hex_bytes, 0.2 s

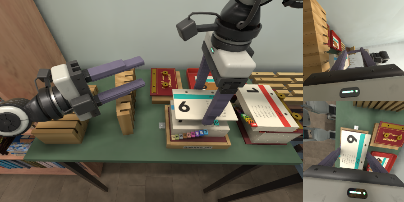R 137 294 243, 0 100 0, 2 0 100, 103. L -32 225 278, 87 0 49, 0 -100 0, 56. Base. Head 0 50. Camera 421, 0 77 64, 100 0 0

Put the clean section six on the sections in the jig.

7FD8018568008008003358038007FB80080080090B800800800800800
